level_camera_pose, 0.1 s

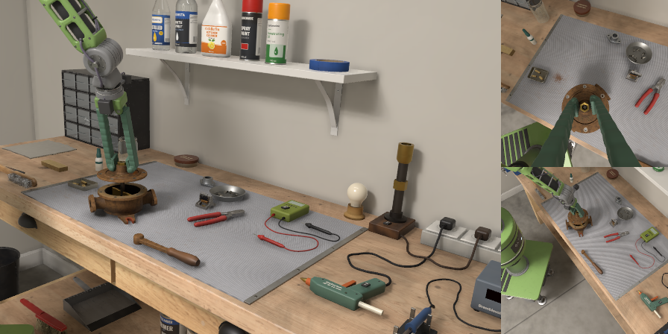R -339 407 1346, 4 94 34, 99 0 -13, 31. Camera 549, 2 28 96, 100 -5 0
R415602587504594534599500487031

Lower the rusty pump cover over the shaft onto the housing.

R415603586504594534599500487000
